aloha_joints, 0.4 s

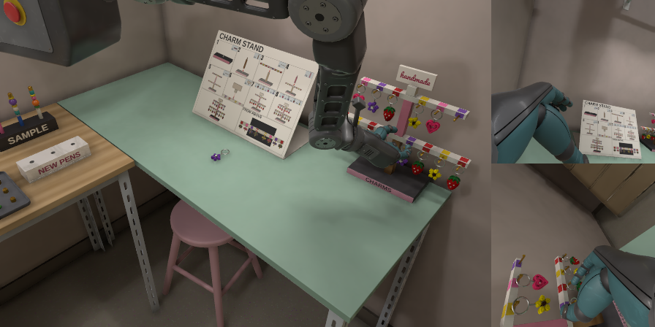R joints 56 97 -120 103 -22 -59 -100, 319 -718 193, 93 -35 -15, -37 -77 -51, 23, tips 15 21 125, 15 73 125, 6 43 74, -10 40 66. L joints -53 4 40 140 109 -69 -29, 242 254 328, 15 -84 -52, -92 7 -38, 96, tips 15 12 123, 21 -106 124, 4 -106 125, -13 -107 122. Torso joints 512. Base. Camera -551 -703 724, 72 33 -61, 41 -91 0
[-0.918, 0.075, 0.698, 2.447, 1.910, -1.205, -0.501, 1.00, 0.015, 0.012, 0.123, 0.021, -0.106, 0.124, 0.004, -0.106, 0.125, -0.013, -0.107, 0.122, 0.973, 1.688, -2.090, 1.794, -0.379, -1.025, -1.744, 0.24, 0.015, 0.021, 0.125, 0.015, 0.073, 0.125, 0.006, 0.043, 0.074, -0.010, 0.040, 0.066, 0.512, 0.000, 0.000, 0.000]

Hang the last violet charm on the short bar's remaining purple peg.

[-0.918, 0.076, 0.698, 2.447, 1.910, -1.205, -0.501, 1.00, 0.015, 0.012, 0.123, 0.021, -0.106, 0.124, 0.004, -0.106, 0.125, -0.013, -0.107, 0.122, 0.946, 1.644, -2.014, 2.018, -0.015, -1.134, -2.077, 0.24, 0.015, 0.021, 0.125, 0.015, 0.073, 0.126, 0.006, 0.043, 0.074, -0.010, 0.040, 0.066, 0.512, 0.000, 0.000, 0.000]
